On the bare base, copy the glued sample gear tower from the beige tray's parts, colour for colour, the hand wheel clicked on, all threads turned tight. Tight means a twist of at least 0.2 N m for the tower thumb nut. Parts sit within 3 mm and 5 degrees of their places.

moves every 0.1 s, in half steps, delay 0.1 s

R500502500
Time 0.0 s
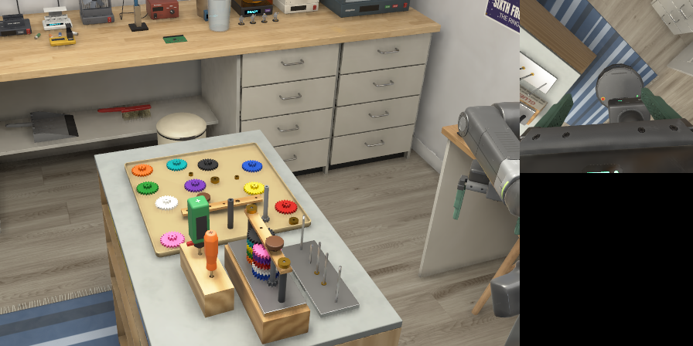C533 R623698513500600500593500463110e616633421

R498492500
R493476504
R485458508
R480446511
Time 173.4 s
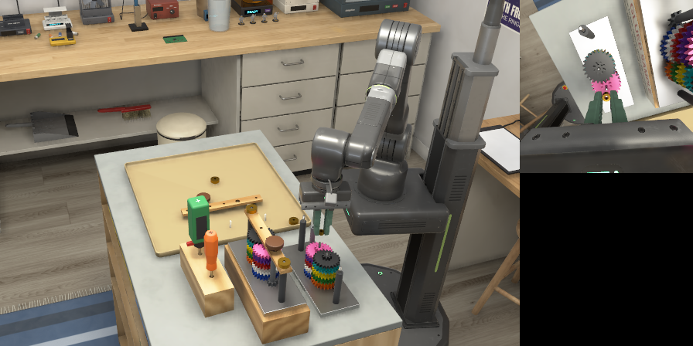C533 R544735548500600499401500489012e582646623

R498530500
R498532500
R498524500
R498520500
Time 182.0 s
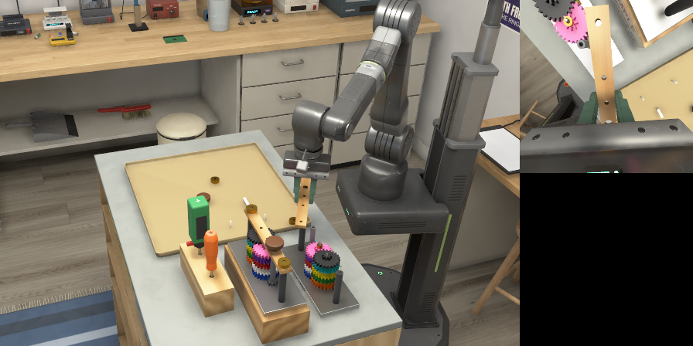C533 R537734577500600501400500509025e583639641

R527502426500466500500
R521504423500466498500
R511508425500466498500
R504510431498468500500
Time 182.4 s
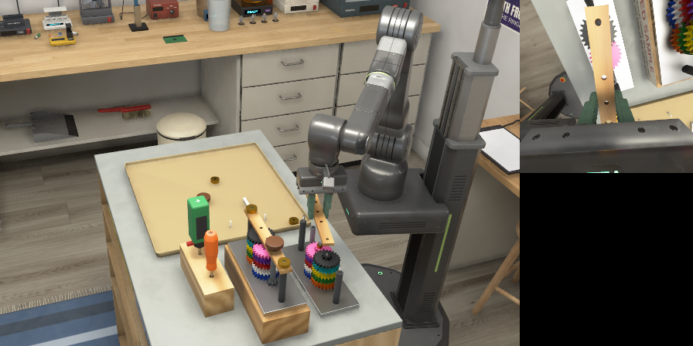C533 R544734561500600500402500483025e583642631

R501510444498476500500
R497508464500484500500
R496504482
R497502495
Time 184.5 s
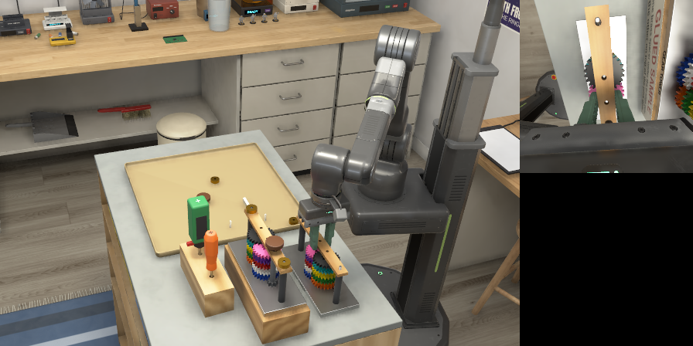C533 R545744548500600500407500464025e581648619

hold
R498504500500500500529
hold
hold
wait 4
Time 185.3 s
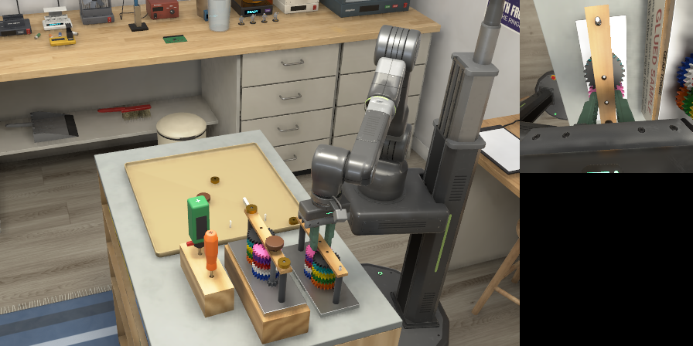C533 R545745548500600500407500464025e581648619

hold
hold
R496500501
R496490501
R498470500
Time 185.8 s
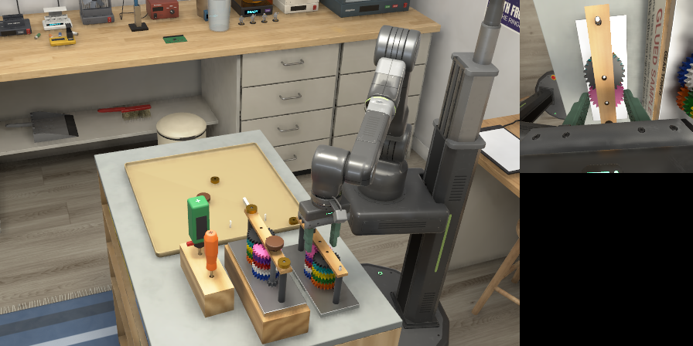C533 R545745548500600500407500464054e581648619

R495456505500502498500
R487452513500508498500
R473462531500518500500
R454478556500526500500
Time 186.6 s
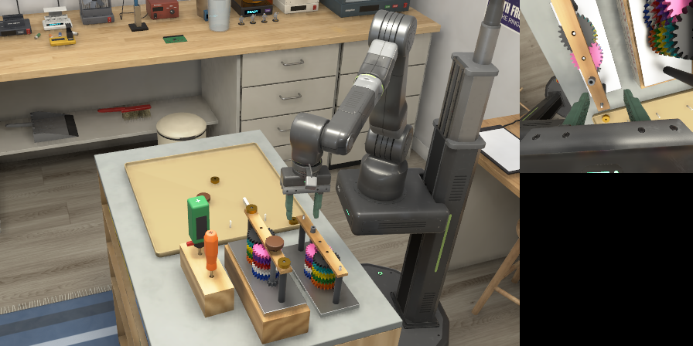C533 R532734564500600499401500489054e578643631

R431522580500536500500
R430524578500534500500
R432526578502534501500
R430528577502536501500
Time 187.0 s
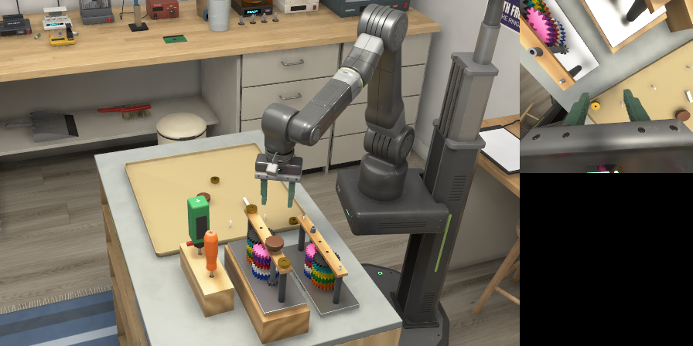C533 R517738582501600499401501516054e573642637

R429528575500536500500
R427530573500534500500
R427532573502534500500
R425532572502534500500
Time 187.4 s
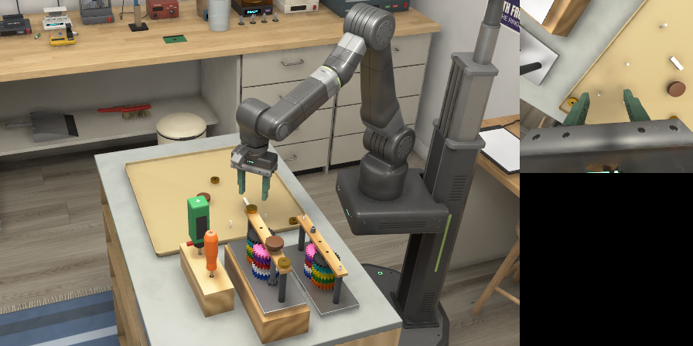C533 R502744599500600499409501542054e565644640

R422534568500534502500
R420534562500536502500
R419536558500534500500
R418536551500532500500
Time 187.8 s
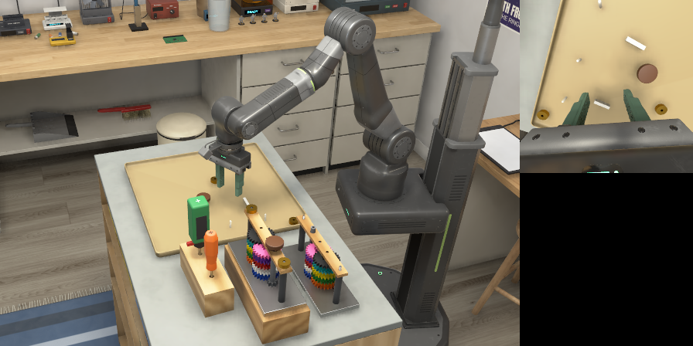C533 R485751614500600500424500565054e553648641

R426532536500528502500
R443524520502522501500
R463516509502512500500
R482508502500504500500
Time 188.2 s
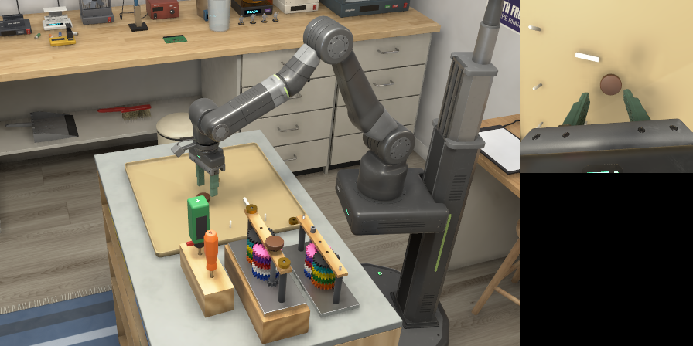C533 R470758622500600500439500579054e541655642

hold
hold
hold
R498520499
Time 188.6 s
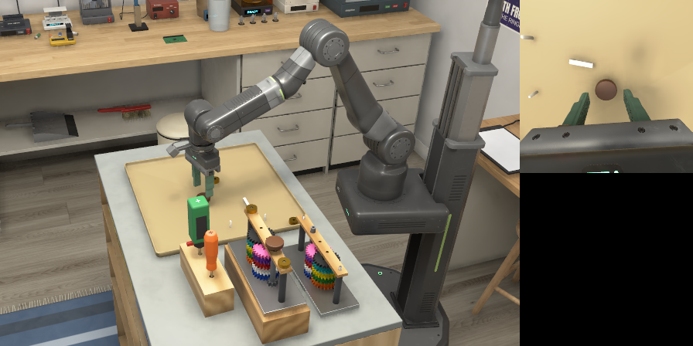C533 R468759622500600500440500580054e539656642

R498534500
R498536500
R496530499
R496520499
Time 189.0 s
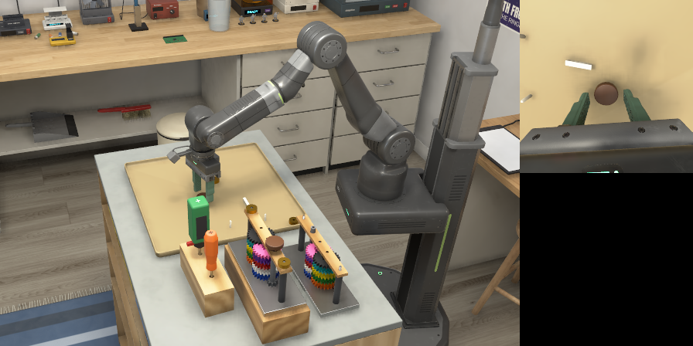C533 R469764623500600500440500580054e538658641

hold
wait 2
R496502499500500500460
R498502499500500500460
R498502500500500500460
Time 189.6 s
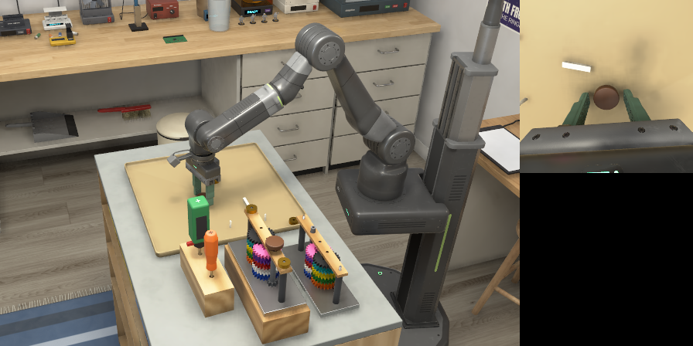C533 R469766622500600500440500580054e537659640

R496502501
hold
R496502499500500500461
R498500499
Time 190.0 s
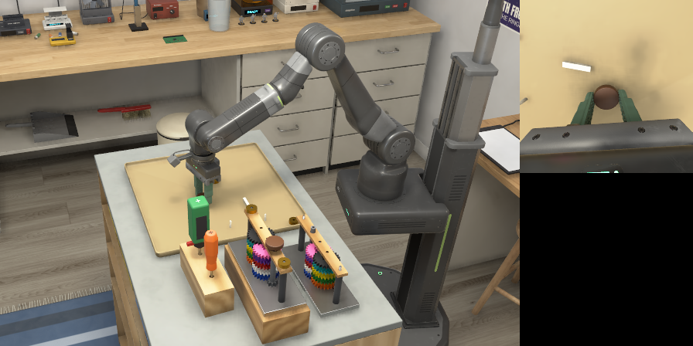C533 R469766622500600500440500580038e537659640

R498484499
R501464496
R520450481501500498500
R538444462503500495500
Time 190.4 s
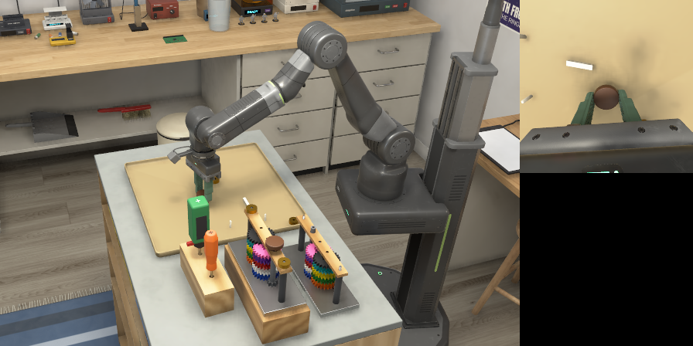C533 R469762622500600500440500580038e539657641

R551444449505500495500
R558452443502500493500
R564460439502500493500
R565462437502500493500
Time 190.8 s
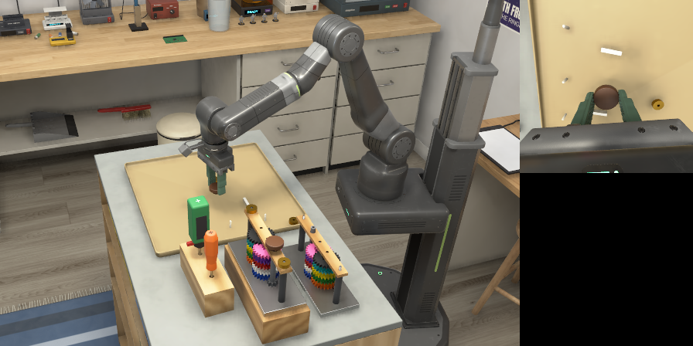C533 R481750612503600503440500580038e549651639

R565464435503500495500
R565468437503500495500
R567472437502500493500
R567474435502500493500
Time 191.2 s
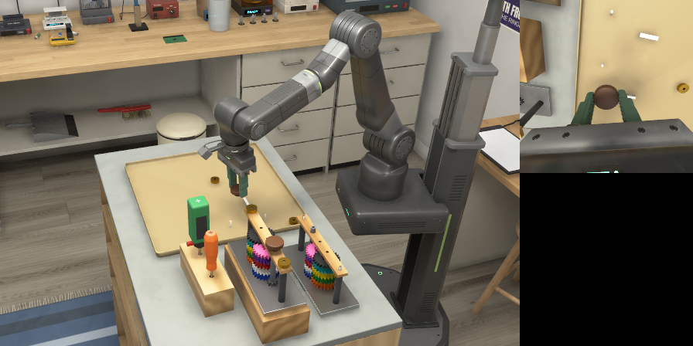C533 R496741598506600505440499580038e559647636

R568476434504500493500
R568478434
R568480432503500495500
R570482434502500493500
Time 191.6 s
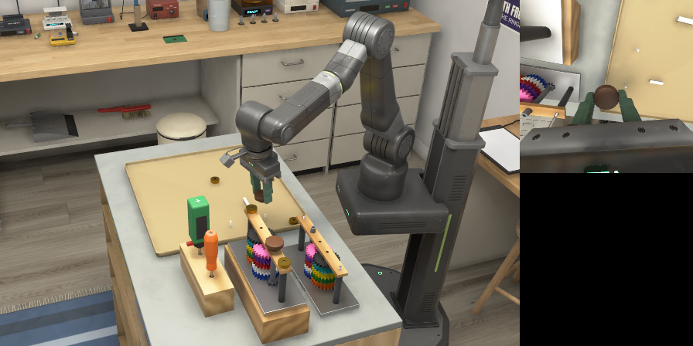C533 R512736583510599508440500580038e566646632

R570488432502500493500
R568492432502500493500
R567496435503500495500
R562502442503500495500
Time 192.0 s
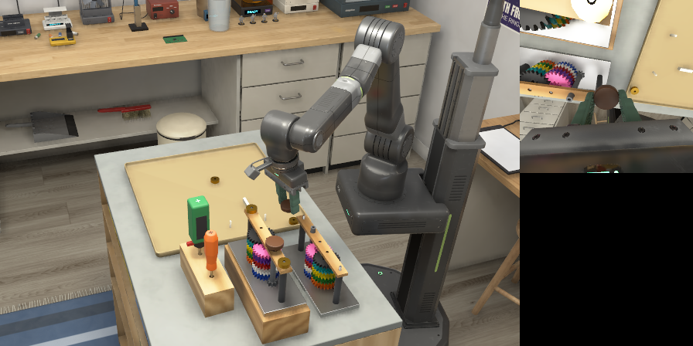C533 R528732568514598511440500580038e572647626

R547508456
R530512470501500496500
R513508485
hold
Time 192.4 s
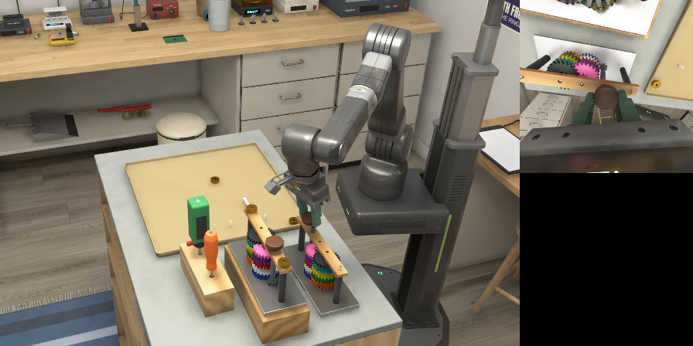C533 R539733558517598513440500580038e575649621

R498502500
hold
hold
R498508499
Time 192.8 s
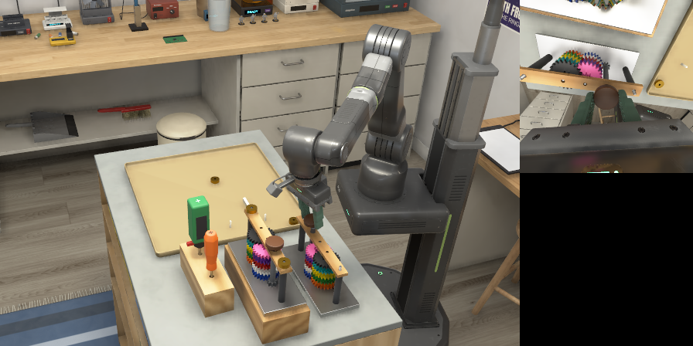C533 R540734557517598513440500580038e575649620

R498514500
R498514500
R498510500
hold
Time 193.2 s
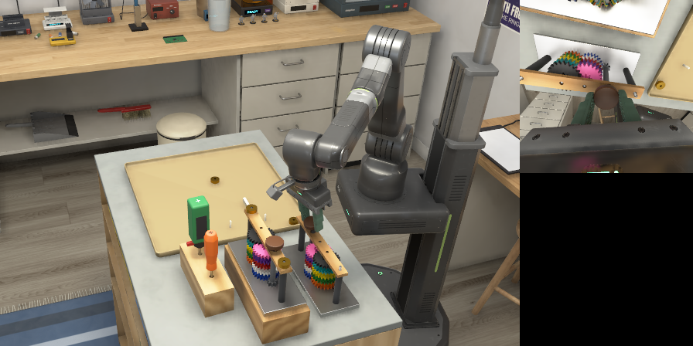C533 R540736557517598513440500580038e575649620

R500502502
R501502504
R501502504
R500502502497500503500
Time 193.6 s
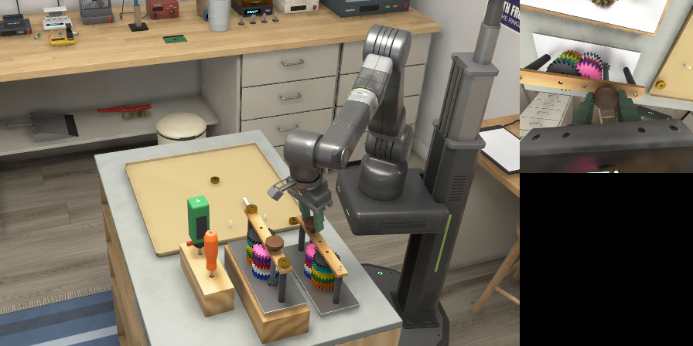C533 R540736558517598513440500580038e575649620

R500504500496500507500
R498504500491500513500
R498504500488500517500
R498504500486500518500
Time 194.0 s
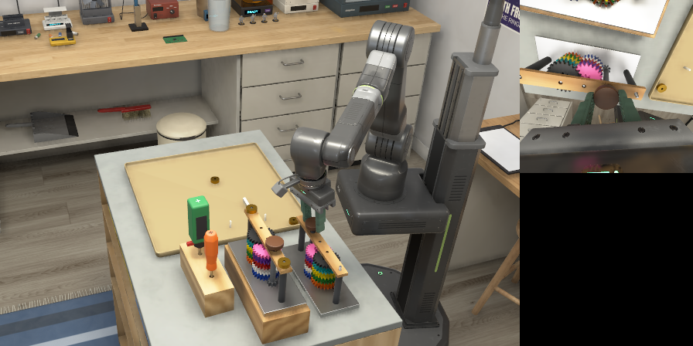C533 R541737558510599507440500580038e577647623

R496508501488500517500
R496506499492500510500
hold
hold
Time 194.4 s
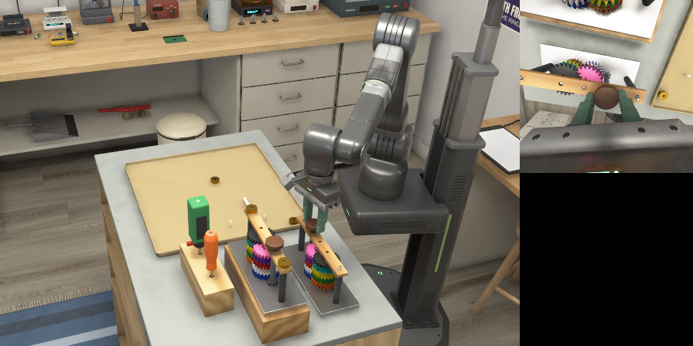C533 R541737558500600500440500580038e581644628

hold
R498506500
R498512500
R498516500
R498520500
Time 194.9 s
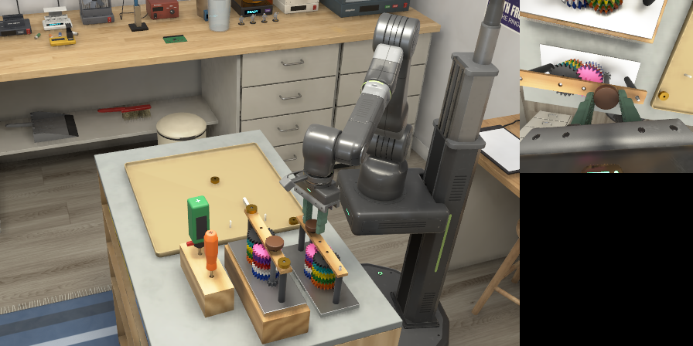C533 R541738558500600500440500580038e581644627

R498524500
R498528500
R498530500
R498528500
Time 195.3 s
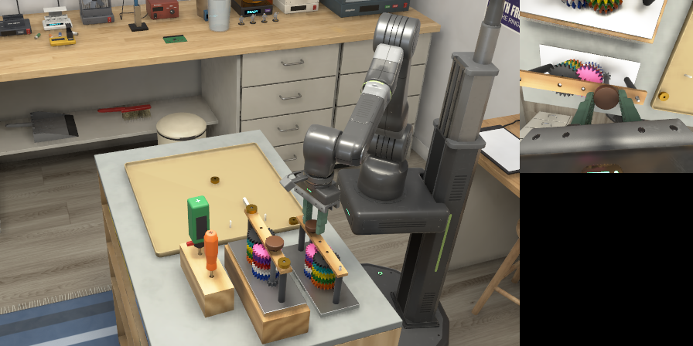C533 R541738558500600500440500580038e581644627

R498518500
R498508500
R498500500
R498492500
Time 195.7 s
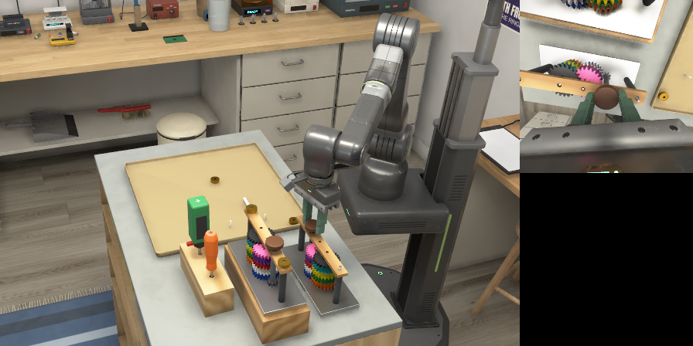C533 R541738558500600500440500580038e581644627

R498490500
hold
hold
hold
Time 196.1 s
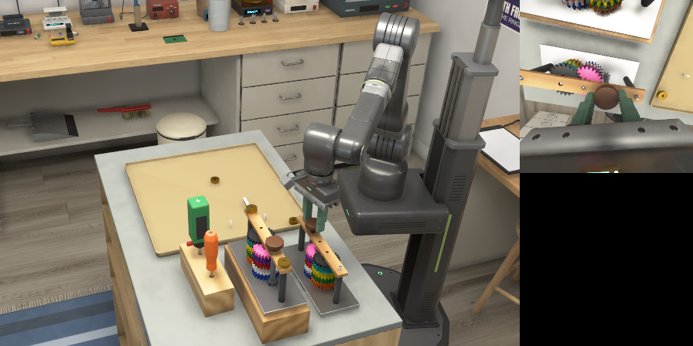C533 R540737558500600500440500580038e581644628

R500508498
R500512498
R498510500
hold
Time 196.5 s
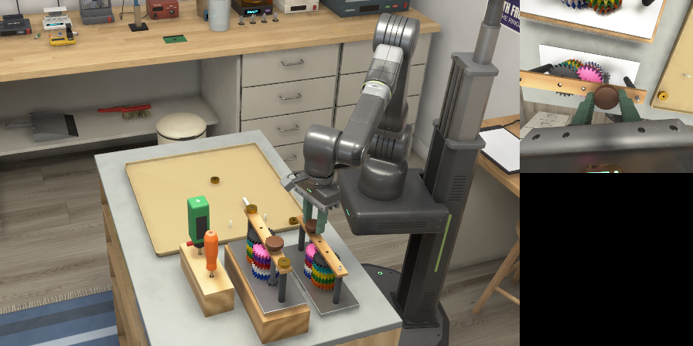C533 R541738558500600501440499580038e581644627

hold
hold
R498502499500500500510
hold
hold
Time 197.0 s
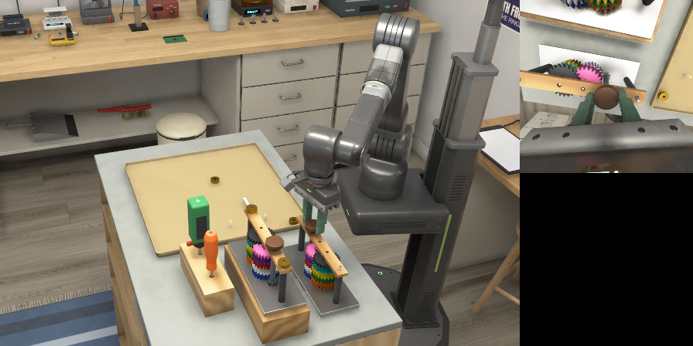C533 R541738558500600500440499580038e581644627

hold
R498494500
R498482500
R497474505500496498500
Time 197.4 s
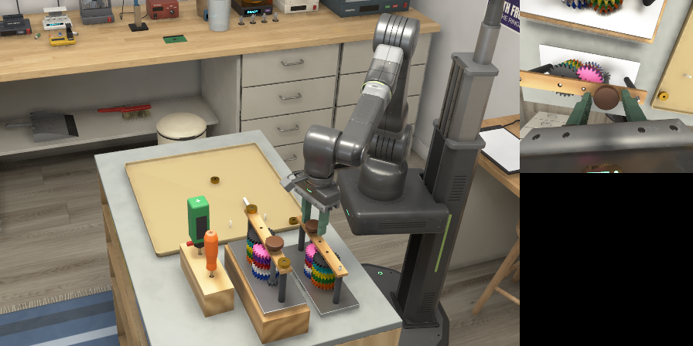C533 R541738558500600500440500580048e581644627

R495474512500490498500
R492484525500480500500
R489498540500472500500
R487510550500468500500
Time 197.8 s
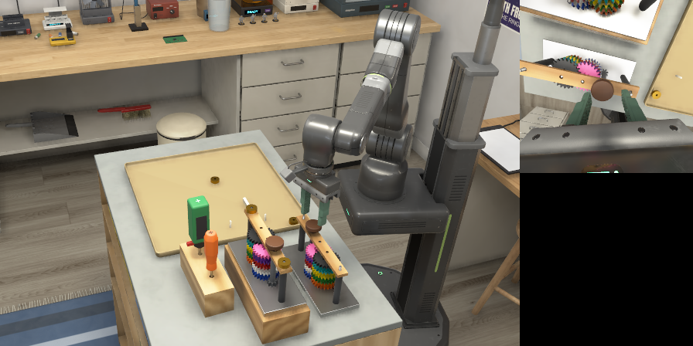C533 R540733561500600500434500575048e582642631

R486518553500468500500
R487522550500466500500
R487526550500466500500
R487530550500466500500
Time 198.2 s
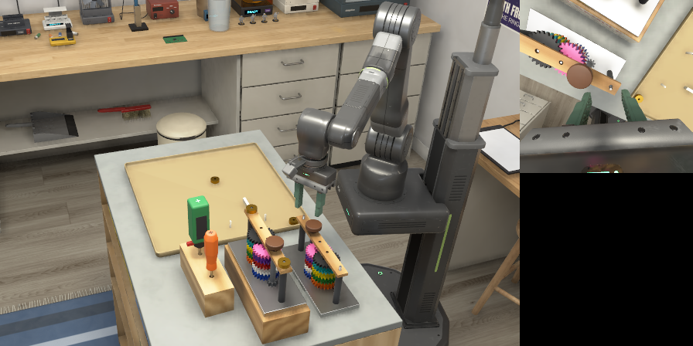C533 R538735572500600500417500556048e582640637

R487532548502466500500
R488532546502466500500
R488534546500468500500
R488534546500468500500
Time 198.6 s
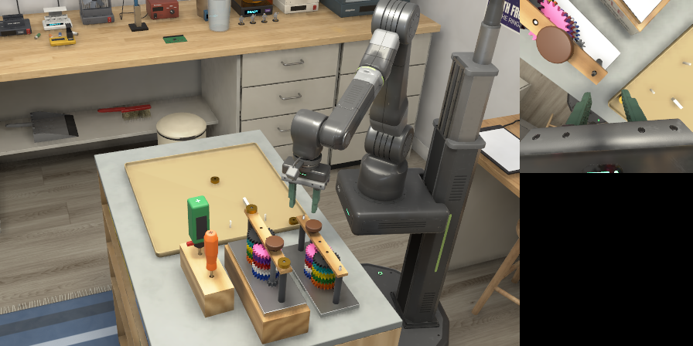C533 R535742582500600500405500532048e582639641

R488536544500466500500
R488540542500466500500
R489542540500466500500
R490542537500468500500
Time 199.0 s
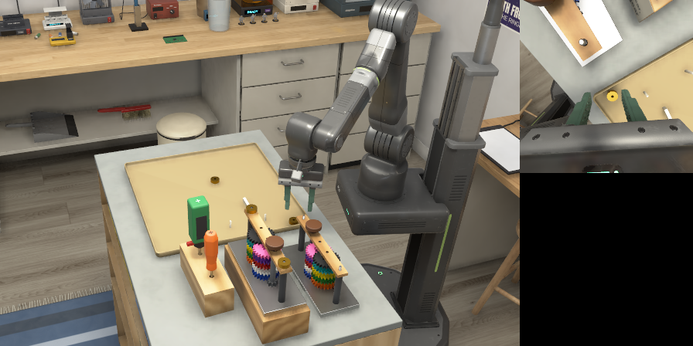C533 R533750592500600500400500507048e580639643

R491542533500470502500
R492536527500474502500
R494528518500480500500
R496518509500488500500
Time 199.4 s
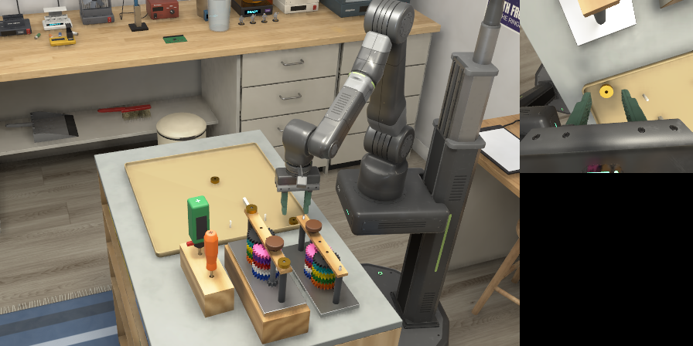C533 R532758600500600500401500484048e578639642

R497508503
hold
hold
R498504500500496500500
R498508500500490500500
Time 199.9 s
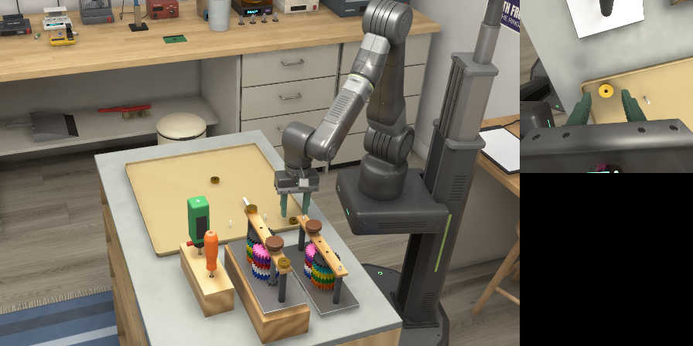C533 R532761601500600500402500479048e577640642

R498512499500486500500
R498514499500484500500
R498520500501488498500
R498524500501494498500
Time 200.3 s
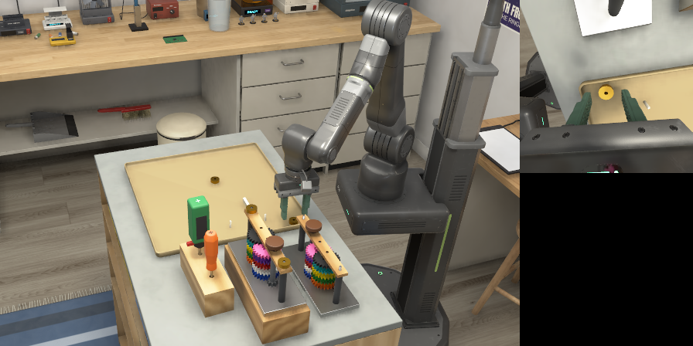C533 R532763601499600500405499469048e576640640

R496524499500498500500
R496520501
R498512500
hold
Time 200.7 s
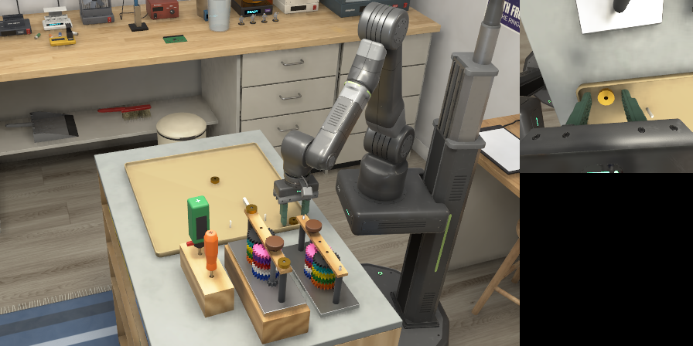C533 R532767601500600500406500467048e574642637

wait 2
R496502501500500500460
R496502501500500500460
R498502500500500500460
hold
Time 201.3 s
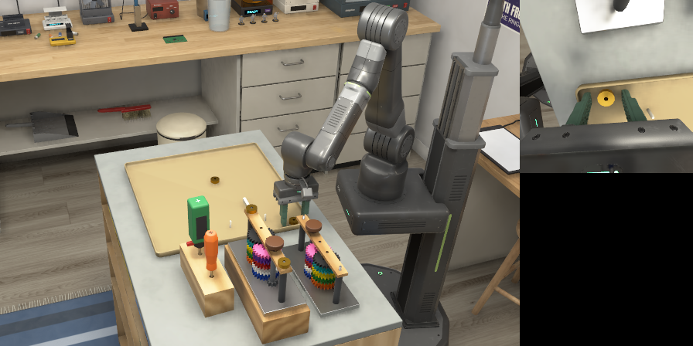C533 R532768601500600500406500467044e574642637

R498502500500500500467
hold
R496494499
R496478499
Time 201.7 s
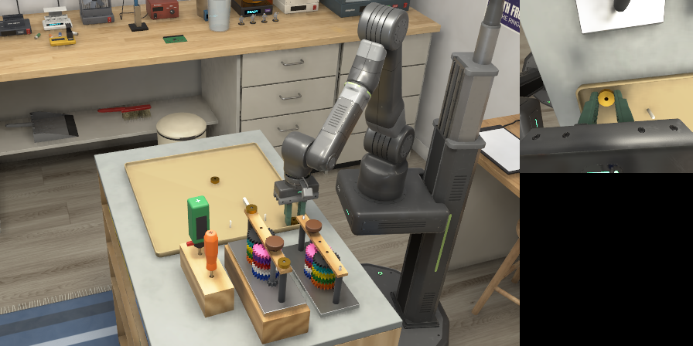C533 R532767601500600500406500467024e574642637

R498458490500506500500
R502442475500512500500
R504434458500516498500
R503430446500518498500
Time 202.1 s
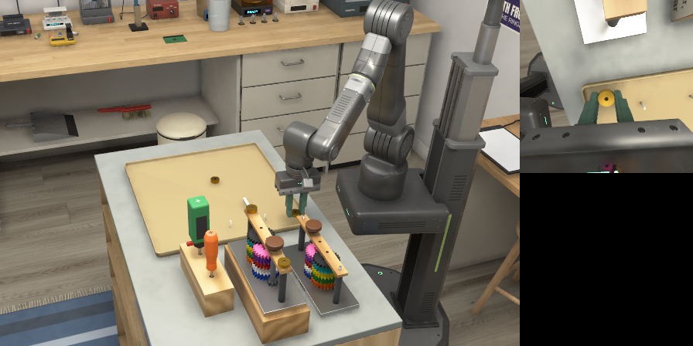C533 R532757597499600500404499472024e578640641

R504432439500520500500
R505434435500520500500
R504440433500518498500
R504448433500518498500
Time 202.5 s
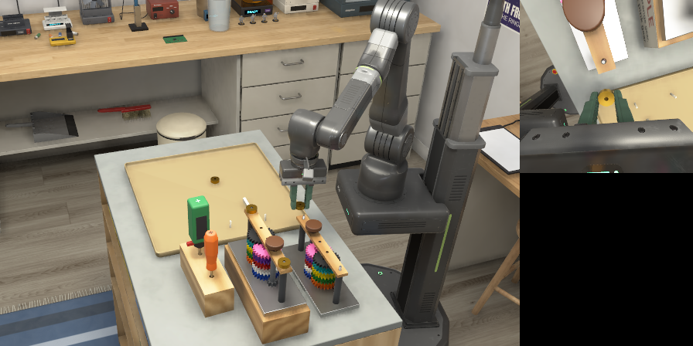C533 R534741583500600500401500487024e581639642

R504464441500514500500
R503484454500510500500
R501496471500506500500
hold
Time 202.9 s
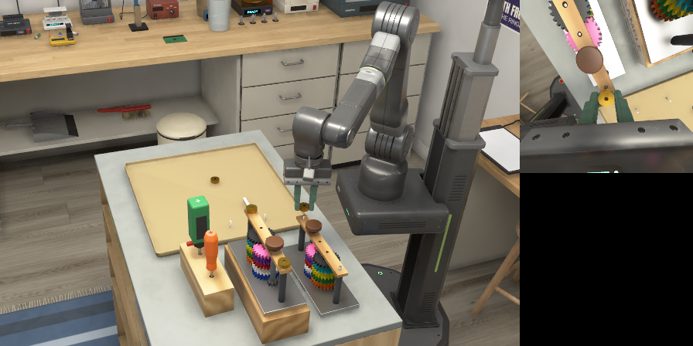C533 R535734571500600500400500497024e581640637

hold
hold
R498512499
R498522499
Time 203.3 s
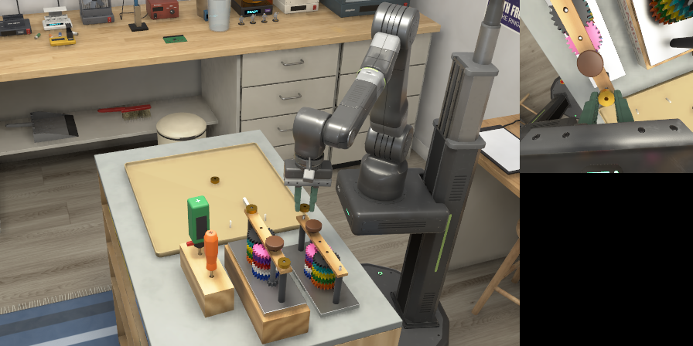C533 R535735571500600500400500497024e581641636

R498522500
R498518500
R498516500
R498514500
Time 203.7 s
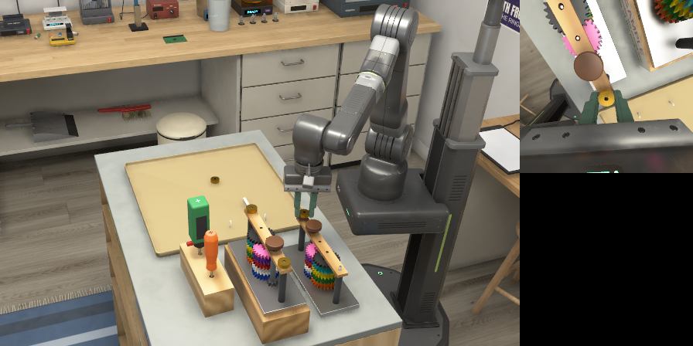C533 R536739570500600500400500497024e581641635

R496508501
hold
hold
R498504500500532500500
R496504501500568500500
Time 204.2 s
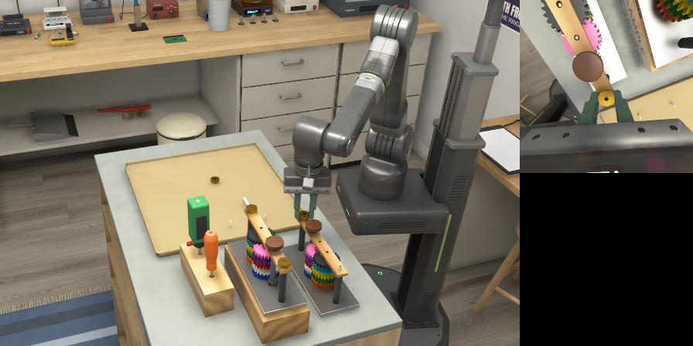C533 R536740571500600500400500497024e580641634

R496504501500590500500
R496504501500602500500
R496504501500606500500
R496504501500608500500
